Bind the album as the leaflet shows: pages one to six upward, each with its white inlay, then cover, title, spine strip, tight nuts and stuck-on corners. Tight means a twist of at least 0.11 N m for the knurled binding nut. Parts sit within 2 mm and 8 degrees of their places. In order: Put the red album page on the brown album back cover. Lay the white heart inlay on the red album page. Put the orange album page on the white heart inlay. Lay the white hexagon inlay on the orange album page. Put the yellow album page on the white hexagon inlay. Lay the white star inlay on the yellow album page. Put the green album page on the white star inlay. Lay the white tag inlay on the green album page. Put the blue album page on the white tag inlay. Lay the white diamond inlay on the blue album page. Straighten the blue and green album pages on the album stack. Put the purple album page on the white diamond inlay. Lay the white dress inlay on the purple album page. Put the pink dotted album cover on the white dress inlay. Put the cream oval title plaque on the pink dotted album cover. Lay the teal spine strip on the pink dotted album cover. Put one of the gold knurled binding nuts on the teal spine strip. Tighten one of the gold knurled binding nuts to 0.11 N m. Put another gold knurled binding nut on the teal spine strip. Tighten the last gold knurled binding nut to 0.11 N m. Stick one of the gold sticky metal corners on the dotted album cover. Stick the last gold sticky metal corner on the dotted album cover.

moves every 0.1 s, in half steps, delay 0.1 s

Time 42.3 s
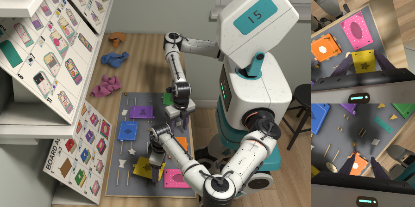C545 R530752457500600499586500551072e523676529 L507753402499600500460500408087e546675336

R508482621503406500500 L540482582500608500500e457486551
R508486618501408498500 L540490582500606500500e458486553
R506490602501420498500 L535498571500592500500
R505494579503438500500 L526504557501574498500
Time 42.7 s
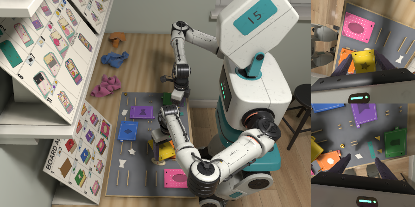C545 R532748486500600499526501597097e537676561 L517749422499600499404499472087e534672349

R504496549503460500500 L518508540501552498500
R502498526501478498500 L512506525501532498500
R499500512 L505504513502518501500
L502502504
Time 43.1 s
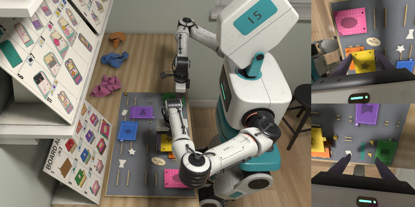C545 R532747493500600499506501600097e542677568 L519750428500600500400500501087e531673354

R500500500502500501500 L502500501
hold
hold
hold
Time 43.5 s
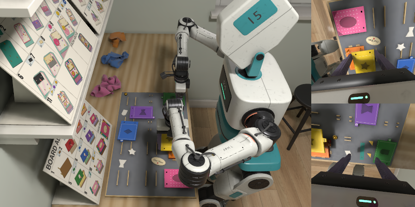C545 R532747493500600500506500600097e542677567 L520751428499600500400499501087e531673354

hold
L518502495500502500500
L535502488
L539504486
L534504490e507494490
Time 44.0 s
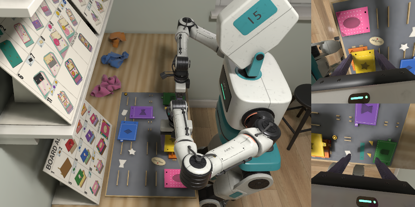C545 R532747493500600500506500600097e542677567 L526751426499600500400499502087e532673352

L523504494500500497500
L511504498
L504510498
L501514498
